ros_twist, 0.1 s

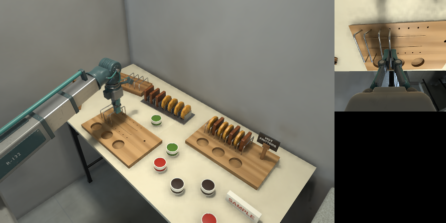R 697 131 877, 0 0 -100, 2 -100 0, 3. Base. Camera 224 -673 1636, 54 54 -65, 70 -71 0

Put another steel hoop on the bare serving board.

twist: {linear: {x: 0.000, y: -0.001, z: -0.020}, angular: {x: 0.00, y: 0.00, z: 0.00}}
gripper: {position: 0.000}
cmd_vel: {linear: {x: 0.000, y: 0.000}, angular: {z: 0.00}}
